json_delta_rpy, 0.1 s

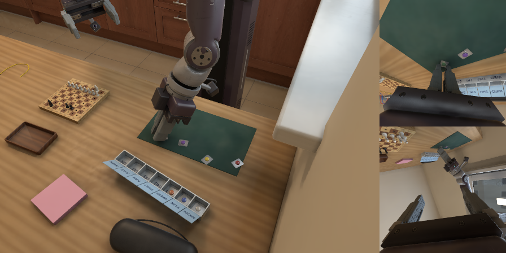R 408 -54 169, 39 92 -7, -91 40 9, 94. L 498 213 21, 36 -25 -90, 56 83 0, 11. Camera 794 519 500, -54 -40 -74, -59 81 0

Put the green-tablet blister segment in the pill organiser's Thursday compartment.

{"left": {"position": {"x": 0.5, "y": 0.7, "z": 3.0}, "rotation": {"roll": -0.5, "pitch": -0.1, "yaw": 0.5}, "grip": 0.09}}
